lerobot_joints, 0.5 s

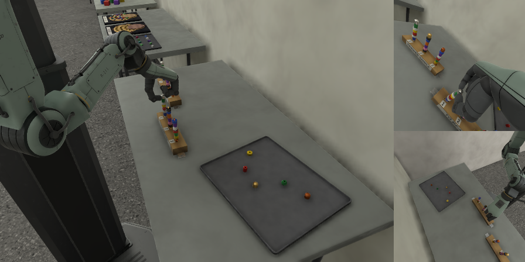R joints -116 -8 114 -21 -76 35, -58 407 104, 1 -1 -100, 16 99 -1, 6, tips 22 38 128, 24 73 130, 8 53 88, -13 49 78. Torso joints 772. Base. Camera 635 -65 594, -59 53 -61, 69 73 -3
{"j1.pos": -116.1, "j2.pos": -8.3, "j3.pos": 114.2, "j4.pos": -21.2, "j5.pos": -75.7, "j6.pos": 34.6, "grip.pos": 5, "thumb_x.pos": 21.8, "thumb_y.pos": 38.3, "thumb_z.pos": 128.4, "index_x.pos": 24.0, "index_y.pos": 73.4, "index_z.pos": 130.4, "middle_x.pos": 8.4, "middle_y.pos": 52.7, "middle_z.pos": 88.2, "ring_x.pos": -13.4, "ring_y.pos": 48.9, "ring_z.pos": 78.0, "t1.pos": 771.7, "forward.pos": 0.0, "left.pos": 0.0, "turn_left.pos": 0.0}

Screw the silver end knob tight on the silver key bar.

{"j1.pos": -109.4, "j2.pos": -9.8, "j3.pos": 115.4, "j4.pos": -7.2, "j5.pos": -69.1, "j6.pos": 11.8, "grip.pos": 4, "thumb_x.pos": 22.8, "thumb_y.pos": 39.3, "thumb_z.pos": 128.4, "index_x.pos": 23.8, "index_y.pos": 72.8, "index_z.pos": 129.9, "middle_x.pos": 7.4, "middle_y.pos": 52.8, "middle_z.pos": 89.5, "ring_x.pos": -13.4, "ring_y.pos": 48.8, "ring_z.pos": 80.2, "t1.pos": 771.7, "forward.pos": 0.1, "left.pos": 0.0, "turn_left.pos": 0.0}
